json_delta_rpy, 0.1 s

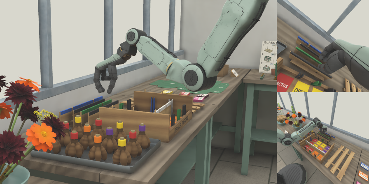R 728 -84 153, 5 1 -100, 99 14 5, 18, tips 20 38 149, 31 75 150, 8 75 150, -14 49 80. Base. Camera -230 1217 467, 51 -84 -20, -85 -52 1

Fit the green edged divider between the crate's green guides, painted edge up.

{"arm": {"position": {"x": 8.2, "y": 3.1, "z": -0.3}, "rotation": {"roll": 0.0, "pitch": -0.2, "yaw": 0.0}}}
